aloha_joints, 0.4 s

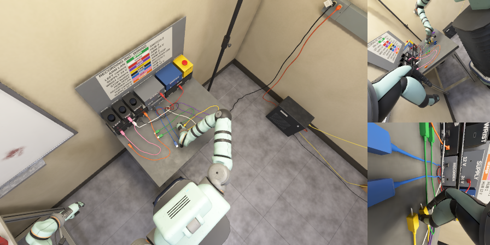R joints 76 71 -113 119 42 -92 110, 436 -374 13, 3 -62 -78, 100 6 0, 2, tips 13 28 104, 13 48 105, 5 36 60. L joints 119 103 -123 103 -56 71 86, 412 369 236, 0 0 -100, -26 97 0, 13, tips 13 -22 104, 13 -57 105, 5 -37 62. Torso joints 264. Base. Camera 158 -14 1304, 22 -27 -94, -68 -73 6
[2.082, 1.789, -2.148, 1.803, -0.984, 1.232, 1.509, 0.16, 0.013, -0.022, 0.104, 0.013, -0.057, 0.105, 0.005, -0.037, 0.062, 1.324, 1.233, -1.965, 2.082, 0.740, -1.613, 1.916, 0.03, 0.013, 0.028, 0.104, 0.013, 0.048, 0.105, 0.005, 0.036, 0.060, 0.264, 0.000, 0.000, 0.000]

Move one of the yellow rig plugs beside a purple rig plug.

[2.083, 1.792, -2.147, 1.805, -0.986, 1.232, 1.511, 0.16, 0.012, -0.022, 0.104, 0.012, -0.057, 0.105, 0.005, -0.037, 0.062, 1.343, 1.320, -1.981, 2.154, 0.659, -1.547, 1.849, 0.00, 0.014, 0.045, 0.098, 0.016, 0.032, 0.098, 0.005, 0.036, 0.056, 0.264, 0.000, 0.000, 0.000]
